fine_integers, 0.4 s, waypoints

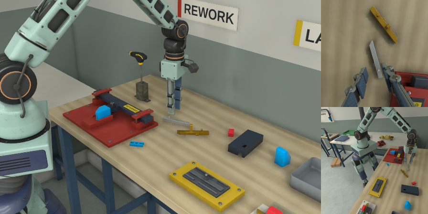R 526 192 63, 0 1 -100, -68 -73 -1, 36. Base. Camera 152 -938 667, 24 86 -45, 96 -28 -1
52551,19234,6283,-29144,11528,-2,3556,0,0,0

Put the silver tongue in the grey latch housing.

53685,17201,6300,-29140,11530,-6,3556,-19,10,0
